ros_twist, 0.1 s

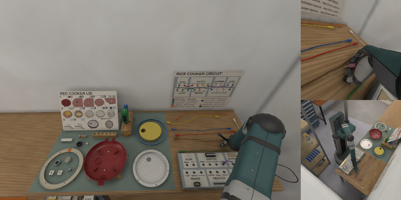R 611 -284 -1, 24 19 -95, 62 -79 0, 15, tips 16 26 107, 17 68 109, 6 44 68. Base. Camera 23 182 883, 74 8 -66, 10 -99 0

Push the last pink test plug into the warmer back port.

twist: {linear: {x: 0.000, y: 0.000, z: 0.000}, angular: {x: 0.00, y: 0.00, z: 0.00}}
gripper: {position: 0.012}
thumb: {thumb_x: 0.000, thumb_y: 0.000, thumb_z: 0.000}
index: {index_x: -0.001, index_y: -0.014, index_z: -0.004}
middle: {middle_x: 0.000, middle_y: -0.003, middle_z: 0.018}
cmd_vel: {linear: {x: 0.000, y: 0.000}, angular: {z: 0.00}}
